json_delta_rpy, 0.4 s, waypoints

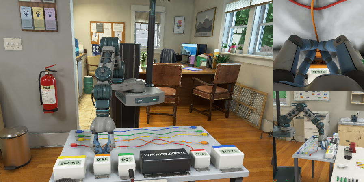R 553 -352 39, 20 -6 -98, 86 49 14, 14, tips 0 -13 154, 10 0 152, 0 20 156, -23 0 157. Base. Camera 1267 -504 509, -89 38 -26, 38 92 3

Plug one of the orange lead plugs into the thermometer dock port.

{"arm": {"position": {"x": -0.2, "y": 1.2, "z": 1.1}, "rotation": {"roll": 0.0, "pitch": -0.1, "yaw": 0.1}, "grip": 0.06, "thumb": {"thumb_x": 0.0, "thumb_y": -5.0, "thumb_z": 1.9}, "index": {"index_x": 5.8, "index_y": 0.0, "index_z": 2.3}, "middle": {"middle_x": 0.0, "middle_y": -5.2, "middle_z": -2.4}, "ring": {"ring_x": 6.9, "ring_y": 0.0, "ring_z": -2.8}}, "base": {"forward": -0.2, "left": 0.0, "turn_left": 0.0}}
